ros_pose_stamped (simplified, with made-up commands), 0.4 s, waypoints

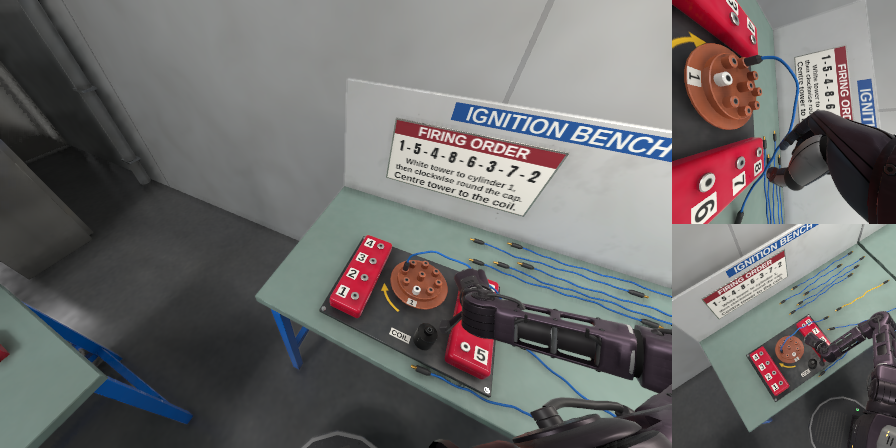R 373 -419 993, 3 -59 -81, 99 -10 11, 16, tips 13 19 104, 13 59 105, 5 36 62, -8 34 56, -18 32 50. Base. Camera 128 -21 1568, 68 -15 -71, -22 -98 0
pose: {position: {x: 0.3726, y: -0.4188, z: 0.9935}, orientation: {x: 0.715, y: 0.625, z: -0.194, w: 0.244}}
gripper: {position: 0.0159}
thumb: {thumb_x: 0.0126, thumb_y: 0.0194, thumb_z: 0.1042}
index: {index_x: 0.0127, index_y: 0.0594, index_z: 0.1051}
middle: {middle_x: 0.0054, middle_y: 0.0364, middle_z: 0.0624}
ring: {ring_x: -0.0082, ring_y: 0.0337, ring_z: 0.0556}
little: {little_x: -0.0178, little_y: 0.0325, little_z: 0.0503}
base: {forward: 0.0000, left: 0.0000, turn_left: 0.000}

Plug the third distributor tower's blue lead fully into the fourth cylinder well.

pose: {position: {x: 0.3148, y: -0.5585, z: 0.9726}, orientation: {x: 0.851, y: 0.469, z: -0.187, w: 0.142}}
gripper: {position: 0.0165}
thumb: {thumb_x: 0.0128, thumb_y: 0.0193, thumb_z: 0.1043}
index: {index_x: 0.0126, index_y: 0.0595, index_z: 0.1050}
middle: {middle_x: 0.0054, middle_y: 0.0363, middle_z: 0.0624}
ring: {ring_x: -0.0082, ring_y: 0.0338, ring_z: 0.0550}
little: {little_x: -0.0176, little_y: 0.0324, little_z: 0.0503}
base: {forward: 0.0000, left: 0.0001, turn_left: 0.000}
